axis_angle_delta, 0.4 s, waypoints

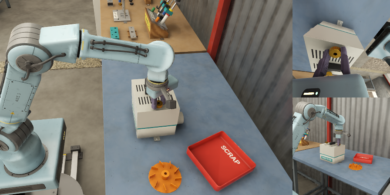R 568 -40 167, 0 0 -100, -88 -48 0, 29. Base. Camera 437 -581 715, 13 72 -68, 99 -15 3

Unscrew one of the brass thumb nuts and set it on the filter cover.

position: 0.2 -0.3 0.0; rotation: 0.01 0.01 1.00 17.5; gripper: 3.9
base: 0.0 0.0 0.0
